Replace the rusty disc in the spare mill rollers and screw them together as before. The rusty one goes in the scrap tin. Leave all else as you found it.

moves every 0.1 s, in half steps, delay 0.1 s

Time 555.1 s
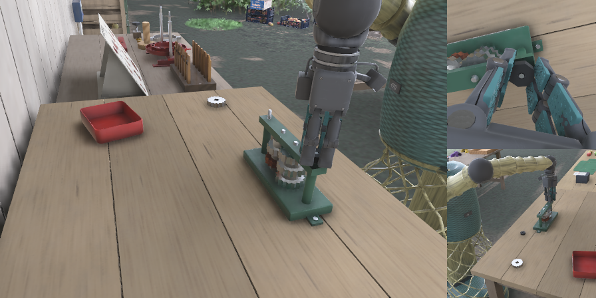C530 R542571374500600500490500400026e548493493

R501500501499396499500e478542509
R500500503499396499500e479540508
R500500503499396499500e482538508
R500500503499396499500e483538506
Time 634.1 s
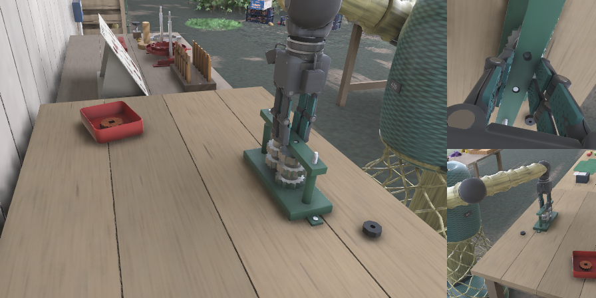C530 R536573396499600501595501530030e536506515

R500506503493500496500
R500508503491500497500
R500510503490502496500
R500512503
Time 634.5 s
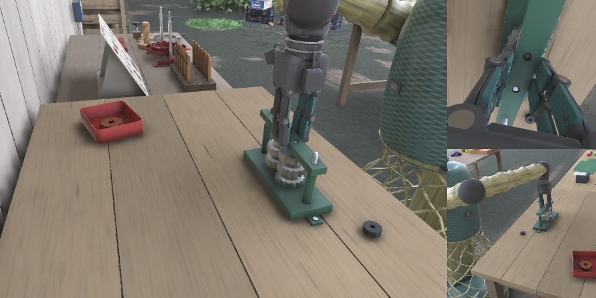C530 R536573396500600499595501531030e536506517

R500506503497502497500
R501504501
hold
hold
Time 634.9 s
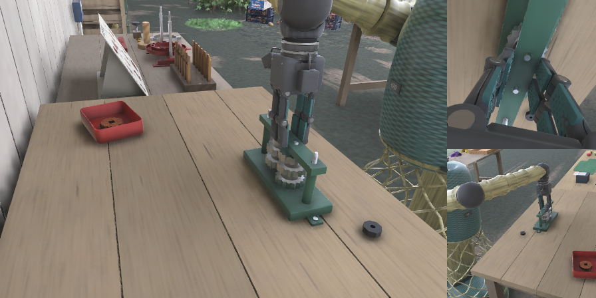C530 R535574396502600494595500530030e534509520

R501504501504500501514
hold
R501502499
hold
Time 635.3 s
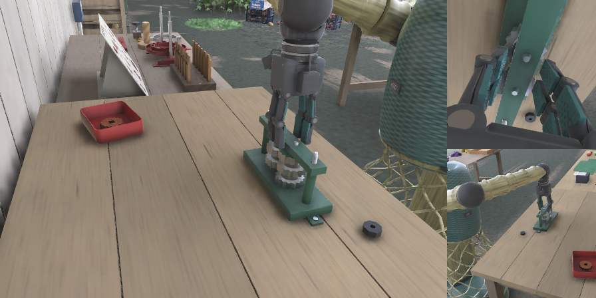C530 R535575397502600495595500530044e534509520

R501482499504496501500
R503454497509488503500e512476481
R521444478510474504505e516476460
R547460448506458503500e517488439
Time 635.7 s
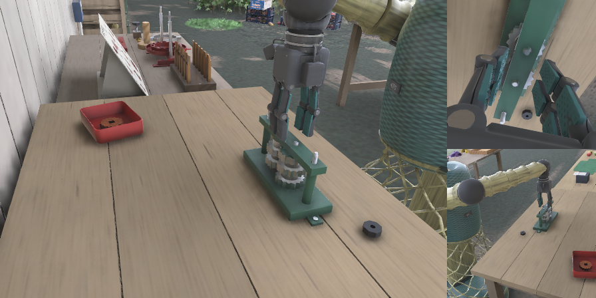C530 R536569396501600499593500536044e536506518

R567482423501446501500e518502420
R573496414500442500500e519512413
R574498416500442500500e523514412
R574500416500444500500e526516412
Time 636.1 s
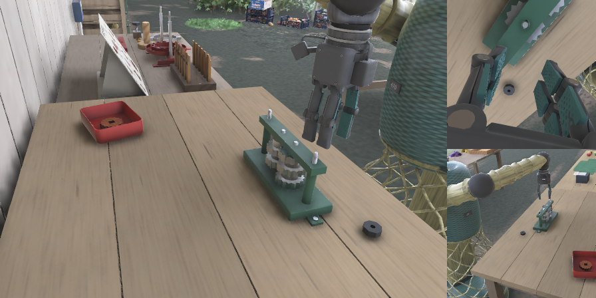C530 R550565379500600501572499570049e539505502

R573514417499444499500e526524414
R567536423499442499500e524532419
R552562442499442501500e515546437
R530588465499444501500e502558463
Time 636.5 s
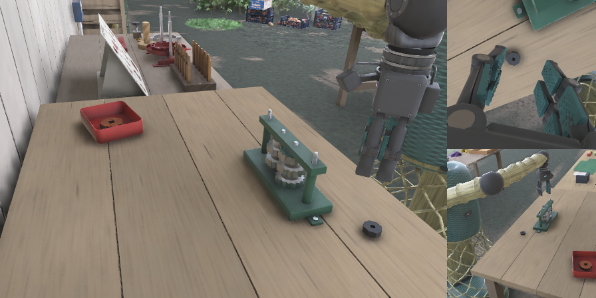C530 R564568364500600501541499591049e545510483

R514596485499450499500e492560482
R503582497499458499500e490552493
R503552500499472501500e493532499
R501522501499488501500
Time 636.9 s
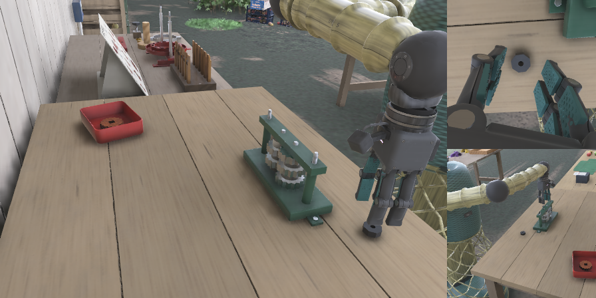C530 R568588359500600501501499600049e545522477

hold
R499500501
hold
R501510499
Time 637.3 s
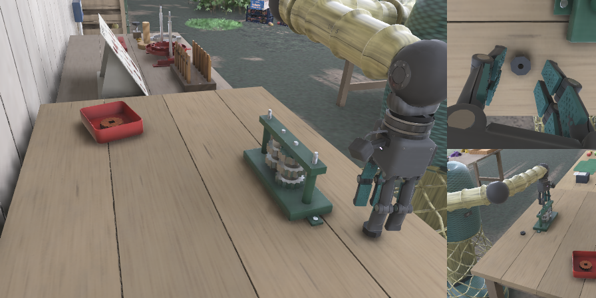C530 R568590359500600500498500600049e544524477

R500528500
R500538500500502500494
R500534500e497520497
R501522501
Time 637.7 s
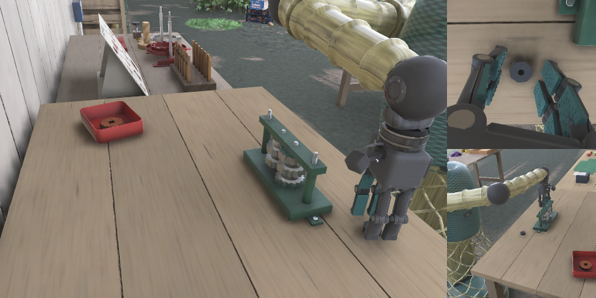C530 R568596359500600501499499600044e544526477

R501510501
R500502500
R500500500500500500460
R500500500500500500460
